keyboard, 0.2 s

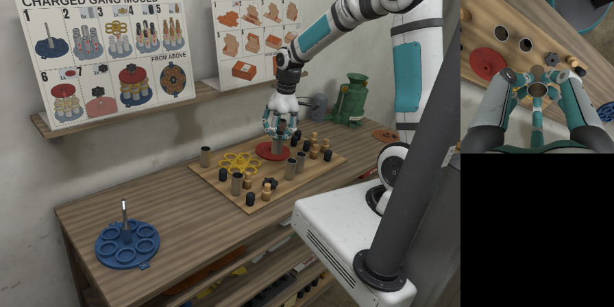R 200 525 1016, 1 100 0, -94 1 -35, 32, tips 0 -23 146, 22 -7 146, 14 19 146, -14 20 146, -22 -7 146. Base. Camera 723, 4 52 86, 100 -7 0

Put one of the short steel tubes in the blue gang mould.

> a48 f6 s27 x15
